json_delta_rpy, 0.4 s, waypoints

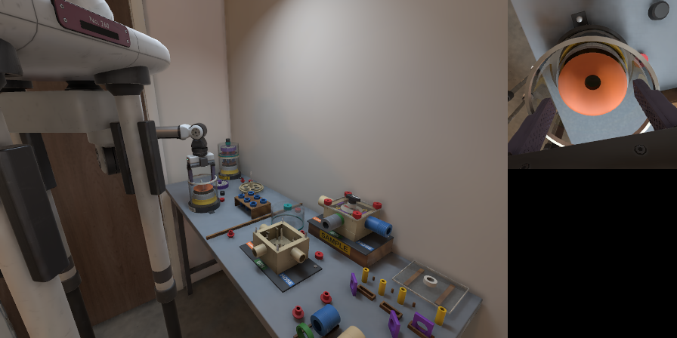R 576 -117 128, 0 0 -100, 64 -77 0, 91. Base. Camera -359 -486 491, 94 13 -31, 13 -99 -2

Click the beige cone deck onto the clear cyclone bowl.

{"arm": {"position": {"x": 11.9, "y": -11.0, "z": 36.0}, "rotation": {"roll": 0.0, "pitch": 0.1, "yaw": 0.0}}}
